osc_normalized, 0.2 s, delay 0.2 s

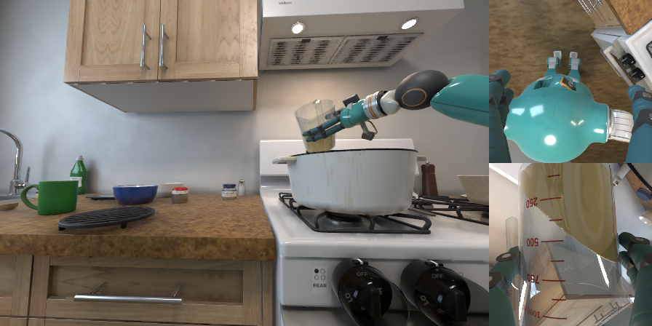R 384 -595 270, 95 -31 -2, 23 74 -63, 107, tips 0 -62 149, 12 61 150, -12 63 148. L 300 -49 403, 0 0 -100, 0 -100 0, 126, tips 0 75 145, 12 -74 147, -12 -74 147. Camera 165 -60 111, 74 -67 7, -67 -74 0

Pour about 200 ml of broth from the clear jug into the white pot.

[-0.100, -0.080, -0.003, -0.048, -0.017, 0.012, -0.47, 0.000, 0.000, 0.000, 0.000, -0.006, -0.003, 0.000, 0.000, 0.000, 0.000, 0.000, 0.000, 0.000, 0.000, 0.000, -1.00, 0.000, 0.000, 0.000, 0.000, 0.000, 0.000, 0.000, 0.000, 0.000]
